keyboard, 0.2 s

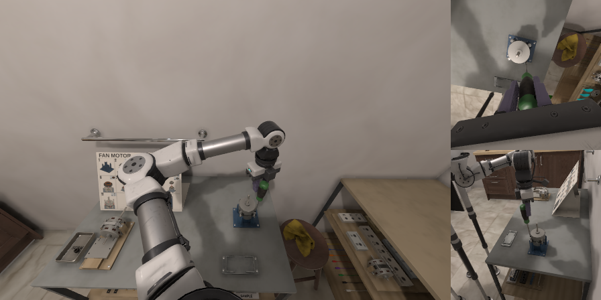R 130 442 379, 0 100 0, 91 0 42, 29. Base. Camera 707, 0 58 81, 100 0 0

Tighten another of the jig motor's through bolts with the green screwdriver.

> e25 x10
